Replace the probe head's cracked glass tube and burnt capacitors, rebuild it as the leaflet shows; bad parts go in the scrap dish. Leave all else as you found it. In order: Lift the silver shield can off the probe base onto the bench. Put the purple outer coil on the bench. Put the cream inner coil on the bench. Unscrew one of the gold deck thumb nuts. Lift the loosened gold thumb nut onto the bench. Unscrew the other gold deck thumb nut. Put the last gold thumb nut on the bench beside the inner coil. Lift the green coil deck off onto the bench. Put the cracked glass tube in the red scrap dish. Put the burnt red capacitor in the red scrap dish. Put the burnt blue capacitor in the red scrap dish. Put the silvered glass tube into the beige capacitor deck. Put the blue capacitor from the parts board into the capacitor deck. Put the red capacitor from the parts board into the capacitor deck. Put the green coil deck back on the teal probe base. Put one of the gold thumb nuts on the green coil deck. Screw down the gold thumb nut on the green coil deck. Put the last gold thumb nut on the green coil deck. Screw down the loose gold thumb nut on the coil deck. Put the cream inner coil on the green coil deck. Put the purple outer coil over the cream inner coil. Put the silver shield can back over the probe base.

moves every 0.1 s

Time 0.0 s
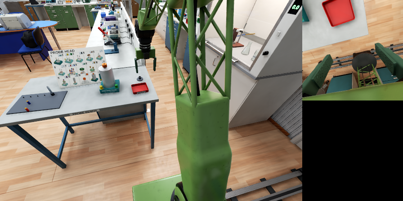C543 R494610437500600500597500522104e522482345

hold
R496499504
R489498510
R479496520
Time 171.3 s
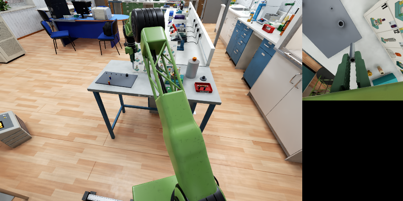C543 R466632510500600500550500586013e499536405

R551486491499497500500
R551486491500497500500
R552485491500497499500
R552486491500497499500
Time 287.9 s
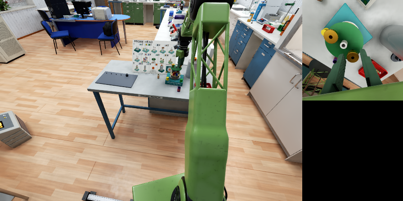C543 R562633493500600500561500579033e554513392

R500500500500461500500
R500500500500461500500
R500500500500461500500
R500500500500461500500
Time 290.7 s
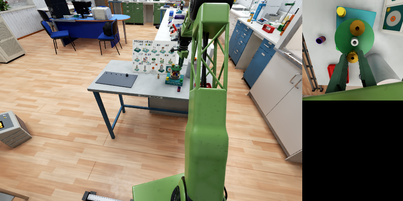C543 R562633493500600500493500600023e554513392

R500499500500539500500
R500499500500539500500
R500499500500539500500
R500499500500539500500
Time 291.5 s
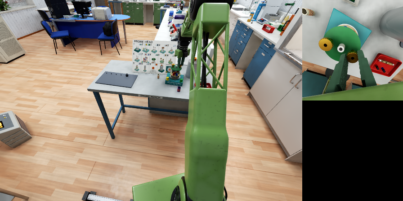C543 R562633493500600500591500542023e554513392

R500499500500539500500
R500499500500539500500
R500499500500539500500
R500499500500539500500
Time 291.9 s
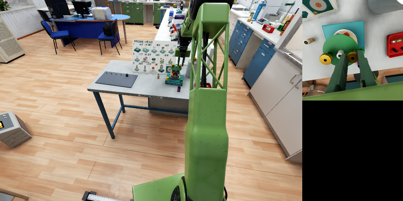C543 R563633493500600500600500490023e554513392

R500499500500539500500
R500499500500539500500
R500499500500539500500
R500499500500540500500
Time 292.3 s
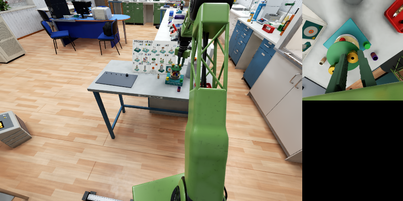C543 R563633493500600500571500430023e554513392

R500499500500540500500
R500499500500539500500
R500499500500539500500
R500499500500539500500
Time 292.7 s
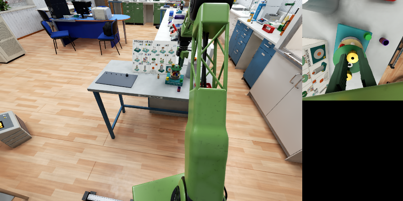C543 R563633493500600500519500402023e554513392

R500499500500539500500
R500499500500539500500
R500499500500539500500
R500499500500539500500
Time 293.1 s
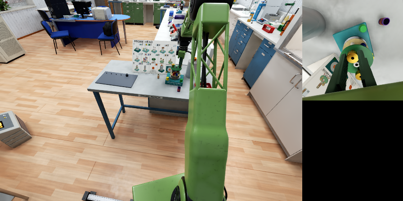C543 R563633493500600500460500408023e554513392

R500499500500539500500
R500499500500539500500
R500499500500540500500
R500499500500540500500
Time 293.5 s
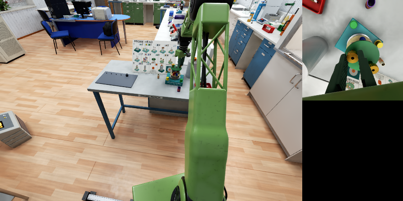C543 R563633493500600500415500448023e554513392

R500499500500530500500
R500499500500514500500
hold
hold
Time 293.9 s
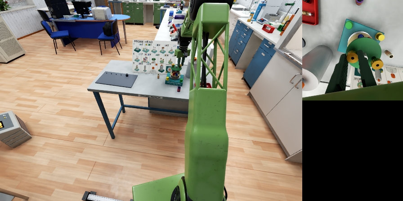C543 R563633493500600500406500466023e554513392

R500499500500500500510
hold
hold
hold
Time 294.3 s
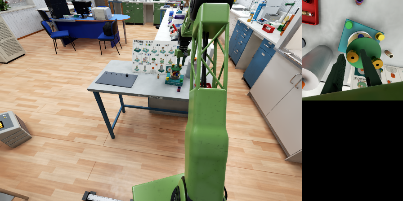C543 R563633493500600500406500466033e554513392

R500500500500497500500
R500500500500483500500
R500500500500468500500
R500500500500462500500
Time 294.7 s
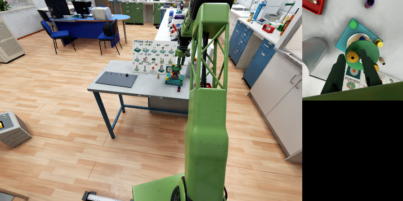C543 R563633493500600500422500437033e554513392

R500500500500461500500
R500500500500461500500
R500500500500461500500
R500500500500461500500
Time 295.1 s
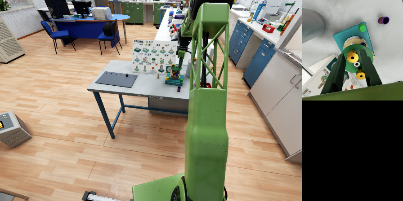C543 R563633493500600500472500404033e554513392

R500500500500461500500
R500500500500461500500
R500500500500461500500
R500500500500461500500
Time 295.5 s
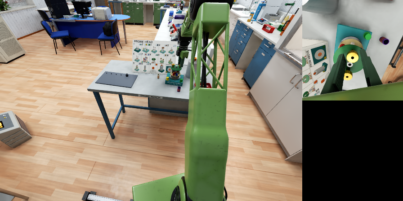C543 R563633493500600500531500405033e554513392

R500500500500461500500
R500500500500460500500
R500500500500460500500
R500500500500461500500
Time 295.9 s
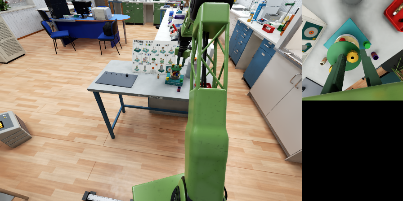C543 R563633493500600500580500440033e554513392

R500500500500461500500
R500500500500461500500
R500500500499461500500
R500500500499461500500
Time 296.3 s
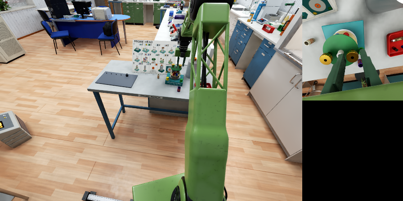C543 R563633493500600500600500496033e554513392

R499500500500461500500
R500500500500461500500
R500500500500461500500
R500501500500461500500
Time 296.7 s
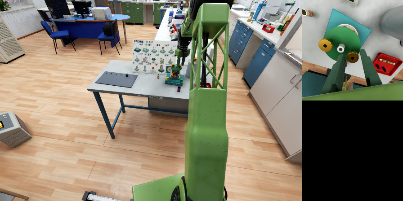C543 R562633493500600500585500553033e554513392

R500499499500461500500
R500500500500461500500
R500500500500461500500
R500500500500461500500
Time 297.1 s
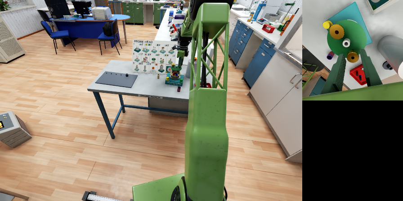C543 R562633492500600500540500592033e554513392

R500500500500461500500
R500500500500461500500
R500500500500461500500
R500500500500461500500
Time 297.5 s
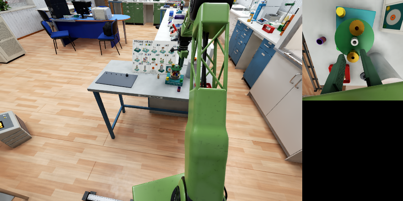C543 R562633493500600500481500598033e554513392

R500500500500461500500
R500500500500461500500
R500500500500461500500
R500500501500461500500
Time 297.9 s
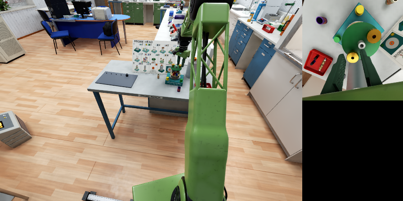C543 R562633493500600500428500570033e554513392

R500500500500461500500
R500500500500471500500
R500501500500487500500
hold
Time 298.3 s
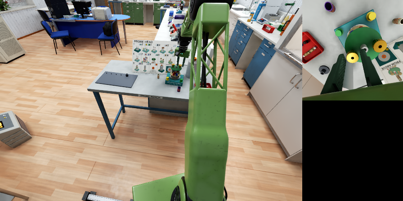C543 R562633493500600500409500542033e554513392

hold
R500500500500501500484
hold
hold
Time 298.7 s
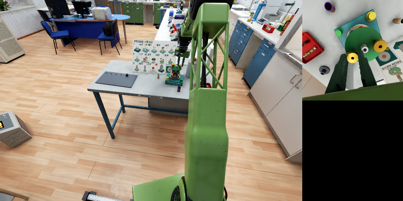C543 R562633493500600500409500542023e554513392

hold
R500500500500503500500
R500500500500518500500
R500500500500533500500
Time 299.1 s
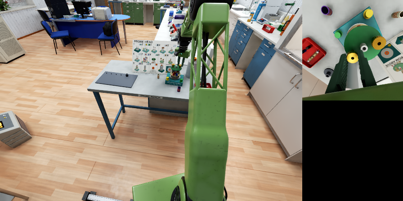C543 R562633493500600500419500559023e554513392

R500500500500539500500
R500500500500539500500
R500500500500539500500
R500500500500539500500
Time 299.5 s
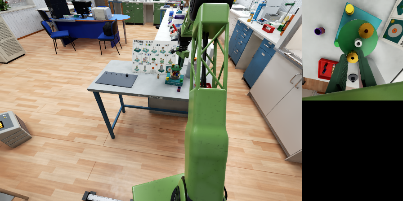C543 R562633493500600500460500591023e554513392

R500500500500539500500
R500500500500539500500
R500500500500539500500
R500500500500539500500
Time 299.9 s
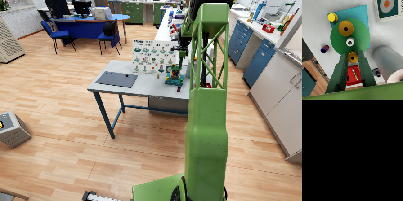C543 R562633493500600500526500597023e554513392

R500500500500539500500
R500499500500539500500
R500499500500540500500
R500499500500540500500
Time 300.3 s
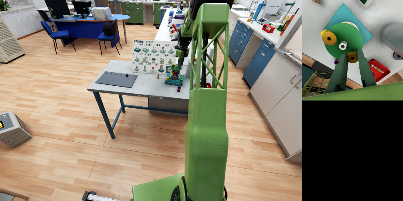C543 R562633493500600500576500564023e554513392

R500499500500539500500
R500499500500539500500
R500499500500539500500
R500499500500539500500
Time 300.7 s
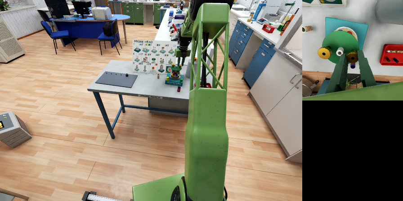C543 R562633493500600500598500517023e554513392

R500499499500539500500
R500499499500539500500
R500499499500539500500
R500499500500539500500
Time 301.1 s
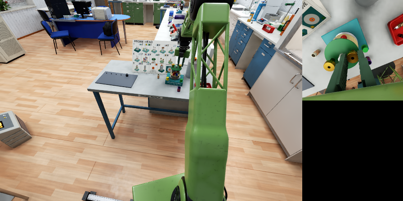C543 R563633493500600500588500452023e554513392

R500499500500539500500
R500499500500539500500
R500499500500540500500
R500499500500540500500
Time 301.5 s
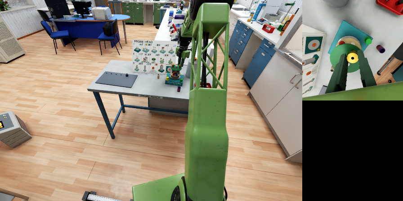C543 R563633493500600500544500410023e554513392

R500499500500539500500
R500499500500539500500
R500499500500539500500
R499499500500539500500
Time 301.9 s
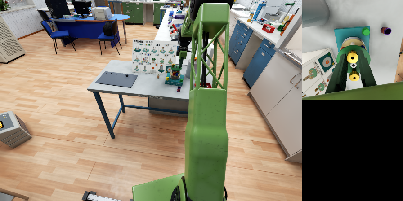C543 R563633493500600500493500400023e554513392

R499499500500539500500
R500499500500539500500
R500499500500539500500
R500499500500539500500
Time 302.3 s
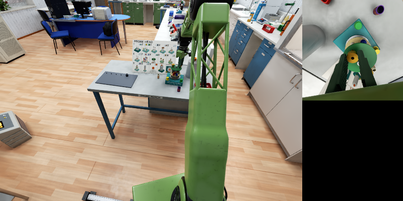C543 R563633493500600500438500422023e554513392

R500499500500539500500
R500499500500539500500
R500499500500528500500
hold
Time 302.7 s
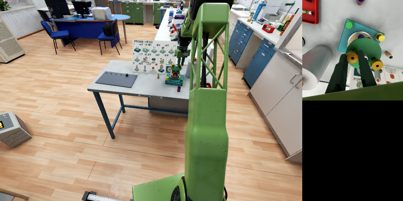C543 R563633493500600500407500464023e554513392

R500499500500502500500
hold
R500499500500500500510
hold
hold
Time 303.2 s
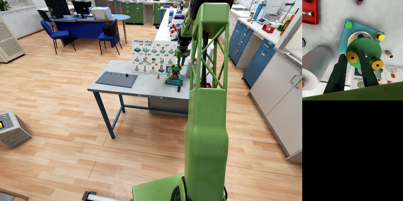C543 R563633493500600500406500466027e554513392

hold
R500500500500499500500
R500500500500488500500
R500500500500472500500
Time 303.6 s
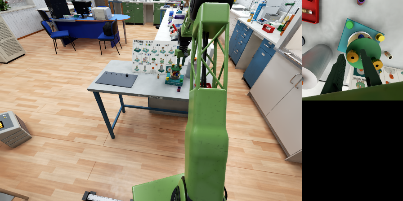C543 R563633493500600500409500459033e554513392

R500500500500463500500
R500500500500461500500
R500500500500461500500
R500500500500461500500
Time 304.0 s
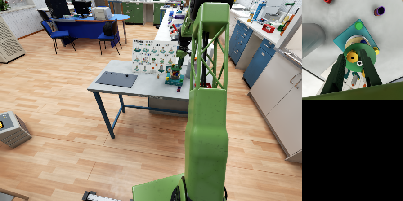C543 R563633493500600500441500419033e554513392

R500500500500461500500
R500500500500461500500
R500500500500461500500
R500500500500461500500
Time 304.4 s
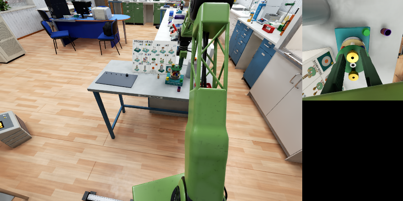C543 R563633493500600500497500400033e554513392

R500500500500461500500
R500500500500461500500
R500500500500461500500
R500500500500461500500
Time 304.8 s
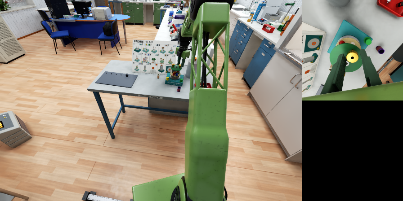C543 R563633493500600501560501420033e554513392

R500500500500461500500
R500500500500461500500
R500500500500460500500
R500500500500460500500
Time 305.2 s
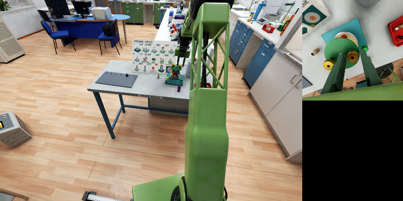C543 R563633493499600500592501462033e554513392

R500500500500461499500
R500500500500461499500
R499500500500461500500
R500500500500461500500
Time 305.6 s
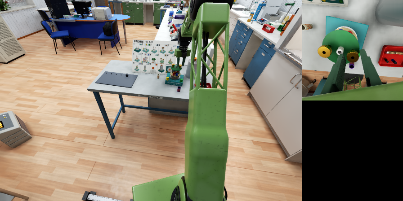C543 R563633493500600500598500521033e554513392

R500500500500461500500
R500500500500461500500
R500500500500461500500
R500500500500461500500
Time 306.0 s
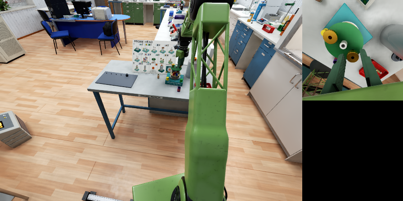C543 R562633493500600500563500578033e554513392

R500500500500461500500
R500500500500461500500
R500500500500461500500
R500500500500461500500
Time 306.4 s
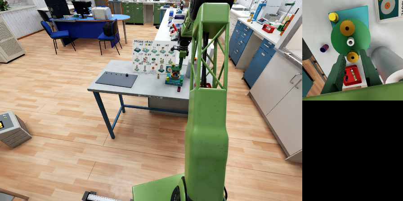C543 R562633493500600500507500600033e554513392

R500500500500461500500
R500500500500470500500
R500501500500486500500
hold
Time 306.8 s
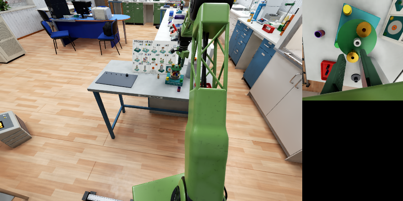C543 R562633493500600500466500594033e554513392

hold
R500500500500500500484
hold
hold
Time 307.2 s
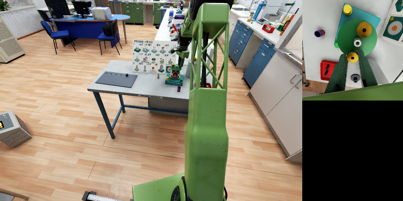C543 R562633493500600500465500594025e554513392

hold
R500500500500503500500
R500500500500517500500
R500500500500532500500
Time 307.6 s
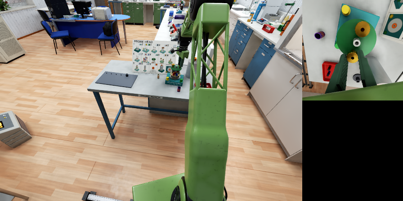C543 R562633493500600500470500596023e554513392

R500500500500539500500
R500500500500539500500
R500500500500539500500
R500500500500540500500
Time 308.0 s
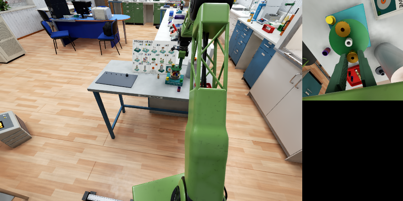C543 R562633493500600500535500594023e554513392

R500500500500540500500
R500500500500539500500
R500500500500539500500
R500500500500540500500
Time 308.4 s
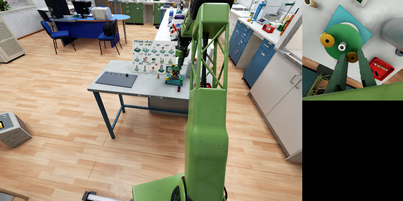C543 R563633493500600500578500563023e554513392

R500500500500540500500
R500500500500539500500
R500499500500539500500
R500499500500540500500
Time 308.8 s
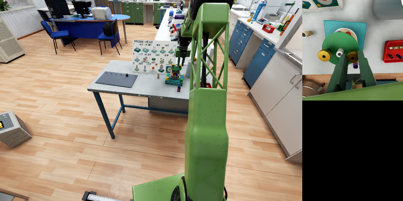C543 R563633493500600500600500500023e554513392

R500499500500540500500
R500499500500539500500
R500499500500539500500
R500499500500540500500
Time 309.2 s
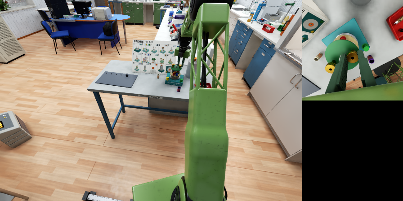C543 R563633493500600500582500442023e554513392

R500499500500540500500
R500499500500539500500
R500499500500539500500
R500499500500540501500
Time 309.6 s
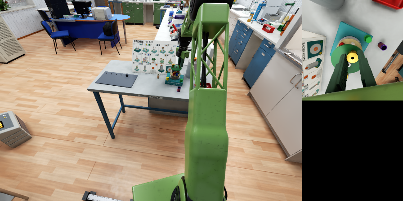C543 R563633493500600500534500406023e554513392

R500499500500540501500
R500499500500540500500
R500499500500540500500
R500499500500541500500
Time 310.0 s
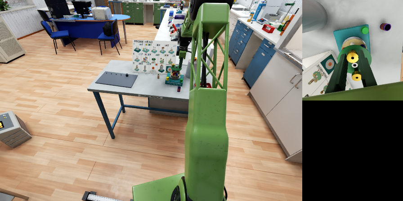C543 R563633493500600500475500403025e554513392

R500500500500541500500
R499500500500532500500
R500500500500516500500
hold
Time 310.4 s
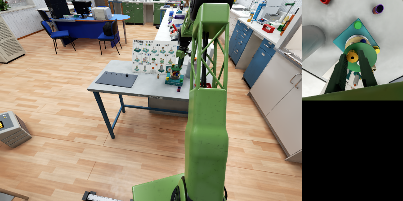C543 R562633493500600500436500423024e554513392

R500500500500500500504
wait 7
R500501500
hold
hold
R500501500500500500510
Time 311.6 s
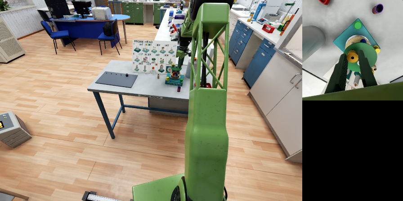C543 R562633493500600500436500423024e554513392

R500501500500500500509
hold
hold
hold
hold
